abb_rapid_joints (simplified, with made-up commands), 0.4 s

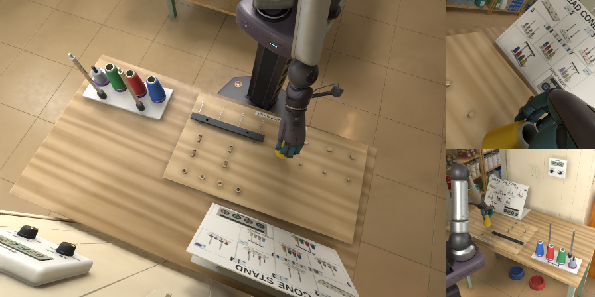R joints -45 28 0 116 72 -3 -68, 399 346 125, 0 -1 -100, 77 64 -1, 37, tips 15 20 124, 21 73 125, 3 72 125, -12 67 121, -27 69 110. Torso joints 755. Base. Camera 764 361 871, -27 -20 -94, -65 76 2
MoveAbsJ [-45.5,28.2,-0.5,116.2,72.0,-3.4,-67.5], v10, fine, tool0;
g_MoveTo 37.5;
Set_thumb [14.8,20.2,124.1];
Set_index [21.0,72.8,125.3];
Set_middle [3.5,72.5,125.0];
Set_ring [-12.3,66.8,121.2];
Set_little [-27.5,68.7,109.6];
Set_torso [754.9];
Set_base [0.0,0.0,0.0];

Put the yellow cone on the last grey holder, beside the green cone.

MoveAbsJ [-74.5,22.6,-39.7,119.0,63.9,12.0,-54.3], v400, fine, tool0;
g_MoveTo 23.1;
Set_thumb [15.8,33.4,121.5];
Set_index [20.4,63.0,123.5];
Set_middle [4.0,68.1,123.4];
Set_ring [-13.0,67.1,121.3];
Set_little [-27.4,68.8,109.6];
Set_base [-0.1,0.1,0.0];
